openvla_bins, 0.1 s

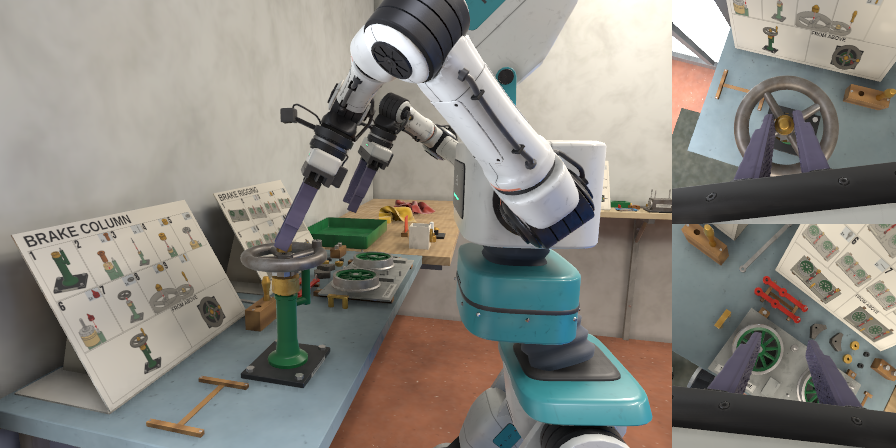R 38 -55 1193, -40 88 27, -14 -35 93, 60. L -90 28 796, -44 89 12, -10 -18 98, 25. Camera 1219, -1 -98 -18

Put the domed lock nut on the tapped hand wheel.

128 128 128 128 128 128 120 128 128 128 128 128 128 75
